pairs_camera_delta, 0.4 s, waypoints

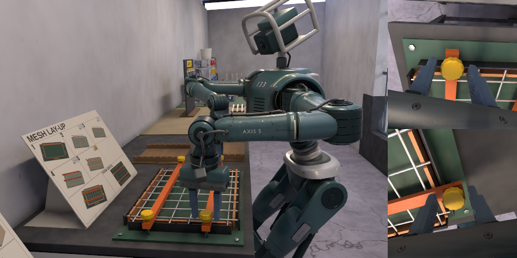R 97 108 1181, 5 97 22, 22 -22 95, 46. L 29 207 758, 4 97 22, -94 -4 34, 46. Base. Camera 436, -5 -97 -22

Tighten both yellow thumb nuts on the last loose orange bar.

R: position x=+0 y=+0 z=+0 rotation rx=-1.3 ry=-26.8 rz=-6.1 | L: position x=+0 y=+0 z=+0 rotation rx=-0.3 ry=-5.4 rz=-1.2 | base forward=+0 left=+0 turn_left=+0.0
